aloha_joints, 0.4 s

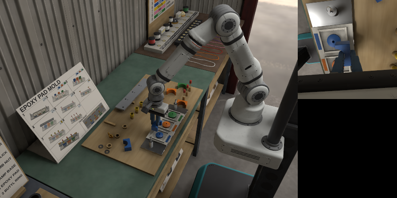R joints -33 25 117 0 38 -53, 446 249 87, 0 -1 -100, 100 -6 0, 14. Torso joints 512. Base. Camera 96 1122 986, 31 -71 -63, -92 -40 0
[-0.574, 0.436, 2.042, -0.006, 0.670, -0.933, 0.13, 0.512, 0.000, 0.000, 0.000]

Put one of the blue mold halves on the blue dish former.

[-0.623, 0.461, 2.021, 0.004, 0.665, -0.895, 0.08, 0.512, 0.000, 0.000, 0.000]
